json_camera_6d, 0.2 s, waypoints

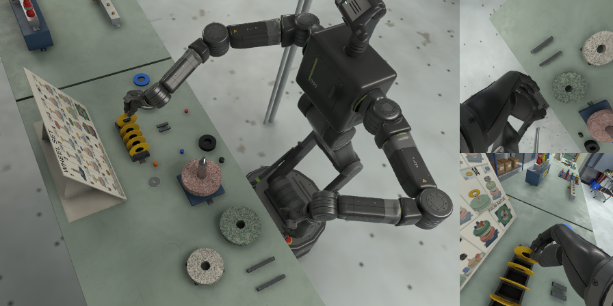R -390 -156 1673, -41 64 66, -47 -76 45, 0, tips 15 41 125, 24 54 125, 6 53 126, -10 40 60, -21 39 54. L 177 214 1396, -50 -18 85, -23 -91 -33, 43, tips 15 -18 125, 21 -76 125, 4 -76 125, -12 -77 122, -28 -79 109. Base. Camera 2294, 11 -56 -82
{"right": {"position": [-0.390, -0.156, 1.673], "rotation": [-0.787, 0.123, -0.604, -0.465, -0.762, 0.450], "gripper": 0.000, "thumb": [0.015, 0.041, 0.125], "index": [0.024, 0.054, 0.125], "middle": [0.006, 0.053, 0.126], "ring": [-0.010, 0.040, 0.060], "little": [-0.021, 0.039, 0.054]}, "left": {"position": [0.177, 0.214, 1.396], "rotation": [-0.833, 0.364, -0.418, -0.233, -0.914, -0.332], "gripper": 0.043, "thumb": [0.015, -0.018, 0.125], "index": [0.021, -0.076, 0.125], "middle": [0.004, -0.076, 0.125], "ring": [-0.012, -0.077, 0.122], "little": [-0.028, -0.079, 0.109]}, "base": [0.000, 0.000, 0.000]}

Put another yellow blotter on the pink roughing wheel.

{"right": {"position": [-0.370, -0.183, 1.650], "rotation": [-0.788, 0.124, -0.603, -0.465, -0.762, 0.450], "gripper": 0.000, "thumb": [0.016, 0.051, 0.121], "index": [0.023, 0.051, 0.124], "middle": [0.006, 0.047, 0.123], "ring": [-0.010, 0.040, 0.058], "little": [-0.021, 0.039, 0.053]}, "left": {"position": [0.178, 0.214, 1.396], "rotation": [-0.833, 0.363, -0.417, -0.233, -0.915, -0.331], "gripper": 0.043, "thumb": [0.015, -0.018, 0.125], "index": [0.021, -0.076, 0.125], "middle": [0.004, -0.076, 0.126], "ring": [-0.012, -0.077, 0.122], "little": [-0.028, -0.079, 0.109]}, "base": [0.000, 0.000, 0.000]}
